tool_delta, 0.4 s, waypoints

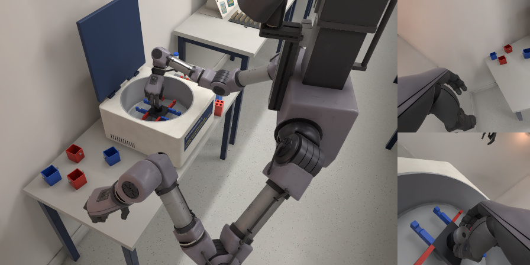R -157 1010 1190, 0 100 1, -30 1 -96, 35, tips 15 19 124, 22 68 126, 5 70 126, -11 40 66, -27 38 59. L -208 783 459, 0 100 0, 98 0 -19, 55, tips 15 -12 124, 24 -82 125, 5 -82 125, -11 -40 66, -27 -37 59. Base. Camera 1183, 3 71 70, 100 -4 0

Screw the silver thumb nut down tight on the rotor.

R498500500500500597483t501515498i499490498m500492497r500500495l500500497 L500500500t499500500i500500500m500500500r500500500l500500500 B500500500
